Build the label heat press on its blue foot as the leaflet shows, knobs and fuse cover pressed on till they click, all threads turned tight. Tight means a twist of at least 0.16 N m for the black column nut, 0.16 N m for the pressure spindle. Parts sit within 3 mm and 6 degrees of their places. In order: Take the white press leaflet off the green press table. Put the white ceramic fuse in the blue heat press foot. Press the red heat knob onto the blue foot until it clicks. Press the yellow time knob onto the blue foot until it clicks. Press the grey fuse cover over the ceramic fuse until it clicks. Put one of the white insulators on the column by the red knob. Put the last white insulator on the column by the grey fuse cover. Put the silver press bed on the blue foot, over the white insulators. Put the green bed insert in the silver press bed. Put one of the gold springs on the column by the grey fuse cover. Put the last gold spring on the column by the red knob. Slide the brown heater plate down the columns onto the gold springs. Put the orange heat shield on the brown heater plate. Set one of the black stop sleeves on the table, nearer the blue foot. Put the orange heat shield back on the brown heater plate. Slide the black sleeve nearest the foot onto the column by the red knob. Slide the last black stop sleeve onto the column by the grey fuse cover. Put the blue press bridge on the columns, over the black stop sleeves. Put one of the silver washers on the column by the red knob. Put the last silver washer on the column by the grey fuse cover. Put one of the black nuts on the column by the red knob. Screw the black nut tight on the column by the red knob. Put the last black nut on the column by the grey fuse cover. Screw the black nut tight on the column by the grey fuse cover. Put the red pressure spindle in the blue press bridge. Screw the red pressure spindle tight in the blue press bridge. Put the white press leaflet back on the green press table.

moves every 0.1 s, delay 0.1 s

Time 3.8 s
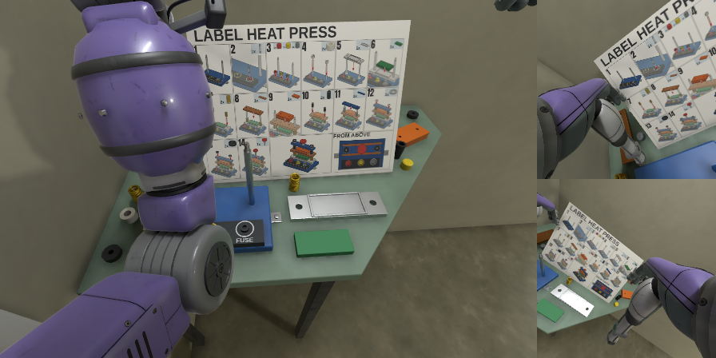C548 R562516307500600500486500599096t515488623i521606624m504606625r487607622e617493233 L467559342500600500514500401096t515512623i521394624m504394625r487393622e476571277 E492548

hold
R500498500 L500498500
R500493500e500494499 L500493500e500494500
R500487499e500487498 L500487500e499487499
R500482499e500481497 L500481500e499481498
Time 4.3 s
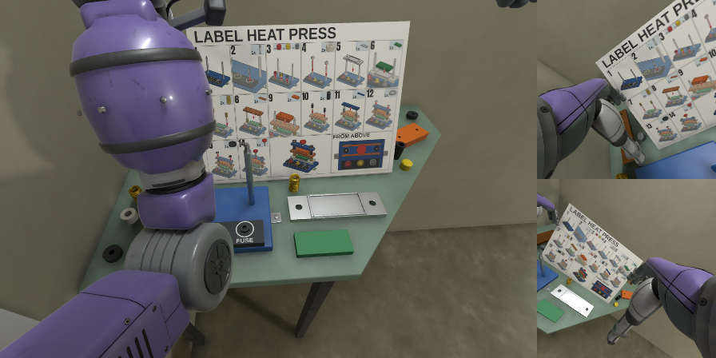C548 R562516307500600500486500599096t515488623i521606624m504606625r487607622e617492234 L467558343500600500514500401096t515512623i521394624m504394625r487393622e475570278 E492548

R500477499501500500500e499477497 L500477500501500500500e499477499
R500473500e498474496 L500472500e498474501
R500473500e497473496 L500472500e498474501
R500476499e498475497 L500476500e499476499
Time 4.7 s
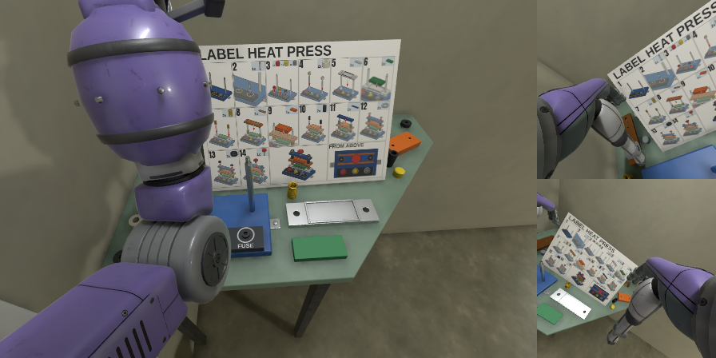C548 R562514309500600501486499599096t515488623i521606624m504606625r487607622e616491234 L467556345500600501514501401096t515512623i521394624m504394625r487393622e474569280 E492548

R500479499e499477497 L500479500e499478498
R500479500e500477497 L500479500e499478497
R500479500e500476497 L500478499e499477497
R500477500e499475496 L500477500e499476496
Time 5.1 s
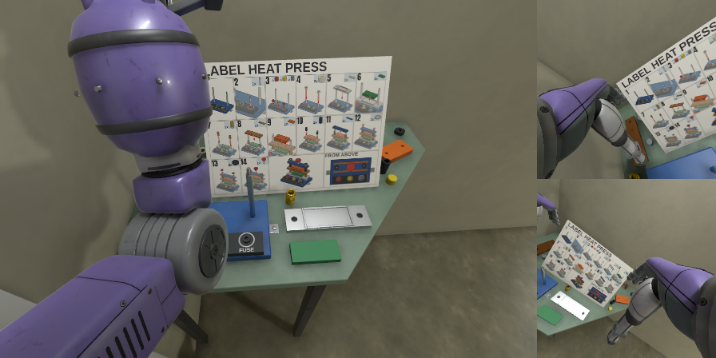C548 R562514311500600501486499599096t515488623i521606624m504606625r487607622e615491235 L467556347500600501514501401096t515512623i521394624m504394625r487393622e474570281 E492548

R500478499501500500500e499475495 L500478500e499476496
R500477499e499474495 L500477500501500500500e499475495
R500479499e499474495 L500477499e499476494
R500479500e499473495 L500478500e499475494
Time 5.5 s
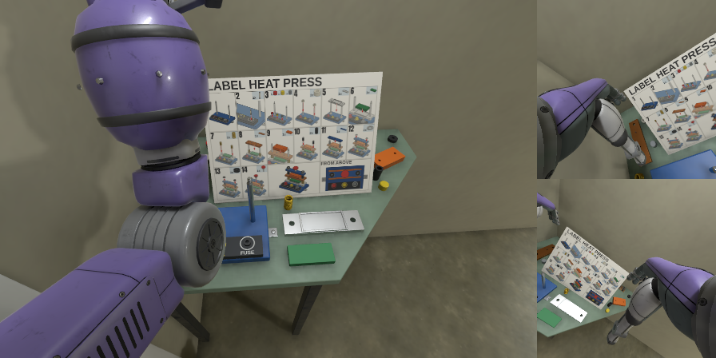C548 R561514314500600502486498599096t515488623i521606624m504606625r487607622e614490237 L466556350500600502514502401096t515512623i521394624m504394625r487393622e473569283 E492548

R500480500e499473495 L500480500e499475493
R501479500e499472494 L500479500e498474492
R500478500e498470494 L500479500e498473491
R500482501e497471495 L500483500e498475490
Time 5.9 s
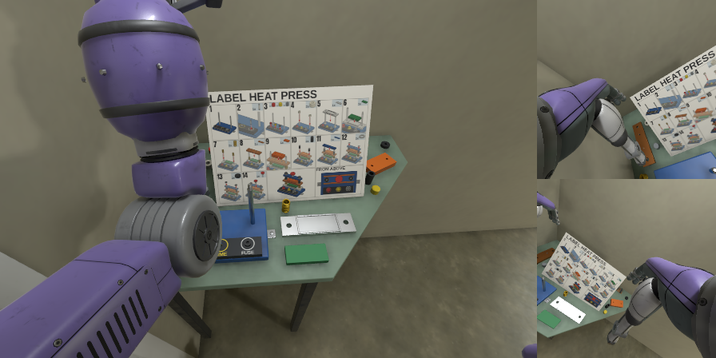C548 R561516320500600502486498599096t515488623i521606624m504606625r487607622e613489240 L465557355500600502514502401096t515512623i521394624m504394625r487393622e472569286 E492548

R500487502499500500500e497472496 L500488500499500500500e498477488
R500494502e498478498 Le498483488
R499500503499500500500 L499503501499500500500
hold
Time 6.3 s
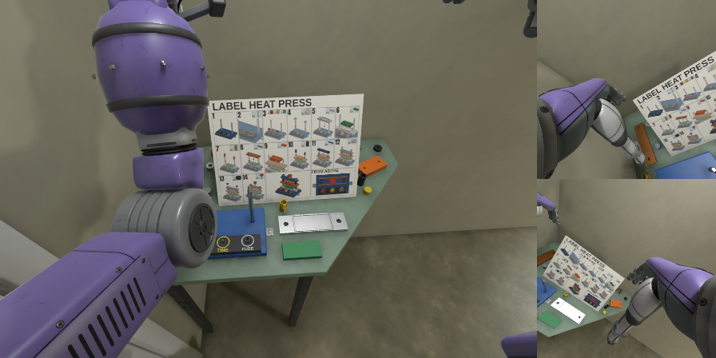C548 R559521328500600500486500599096t515488623i521606624m504606625r487607622e610486246 L464563363500600501514501401096t515512623i521394624m504394625r487393622e469568288 E492548

hold
L501495500
L501497499500500500500
hold
